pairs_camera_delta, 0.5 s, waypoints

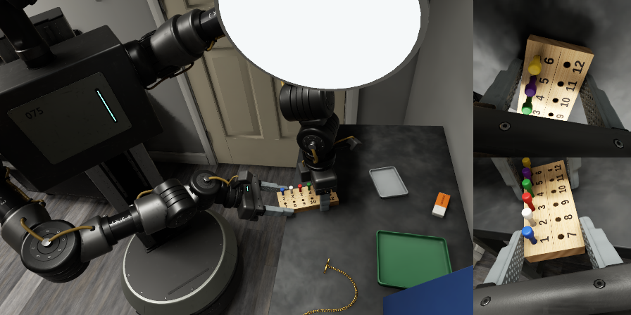R 120 107 778, 96 15 25, 8 69 -72, 60. L 206 92 772, 20 69 69, 8 69 -72, 63. Camera 654, -20 -69 -69

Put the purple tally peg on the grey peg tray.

R: position x=+0 y=+0 z=+0 rotation rx=+0.1 ry=+0.3 rz=+0.4 grip=-11 | L: position x=-1 y=-6 z=-6 grip=+9
